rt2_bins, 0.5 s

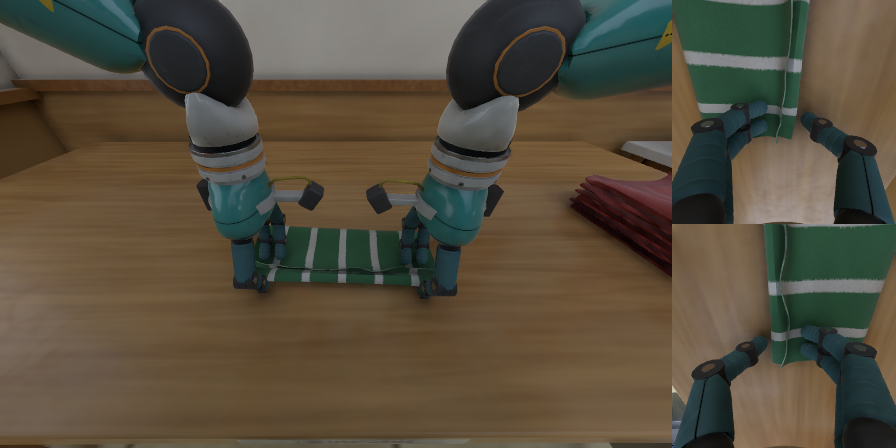R 397 -115 818, 6 0 -100, 100 -1 6, 37, tips 0 -27 146, 12 26 147, -12 26 147. L 406 96 819, 6 0 -100, -100 4 -6, 37, tips 0 27 145, 12 -26 147, -12 -26 146. Base. Head 0 38. Camera 194 0 1058, 79 0 -62, 0 -100 0

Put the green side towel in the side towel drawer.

0 128 128 126 128 128 128 182 128 129 128 128 126 128 128 126 128 128 128 125 128 128 128 183 128 126 128 128 130 128 128 130 128 128 128 128 128 128
